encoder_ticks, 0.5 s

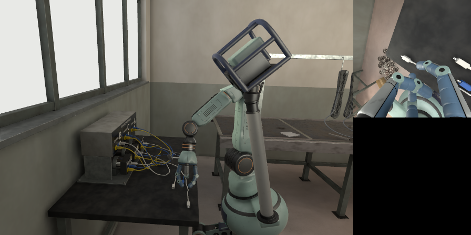R joints -18 -22 139 27 44 92, 249 169 75, 3 41 -91, -6 -91 -41, 29, tips 0 28 102, 17 10 146, -16 10 146. Torso joints 45. Base. Camera 253 1047 599, 5 -97 -24, -100 -6 3
1847,1797,3633,2357,2544,3091,29,0,28,102,17,10,146,-16,10,146,45,0,0,2048

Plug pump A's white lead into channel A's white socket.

1795,1839,3652,2367,2494,3053,29,0,28,102,17,10,146,-17,10,146,45,0,0,2048
